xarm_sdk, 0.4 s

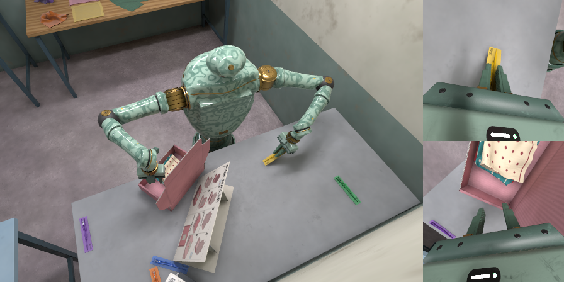R 396 -430 984, 0 -1 -100, 25 97 -1, 39. L 392 218 873, 2 -46 -89, -100 -5 1, 12. Base. Camera 922 -348 2039, -52 18 -84, 32 95 1
right.set_servo_cartesian([395.5, -430.1, 983.5, -179.3, 0.3, 165.4])
right.set_gripper_position(300)
left.set_servo_cartesian([391.6, 218.1, 872.6, 179.6, -27.3, -87.0])
left.set_gripper_position(96)
base.move(0.0, 0.0, 0.0)

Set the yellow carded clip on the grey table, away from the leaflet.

left.set_servo_cartesian([392.2, 225.6, 848.4, 179.7, -27.2, -87.0])
left.set_gripper_position(76)
base.move(-0.2, 0.2, 0.0)
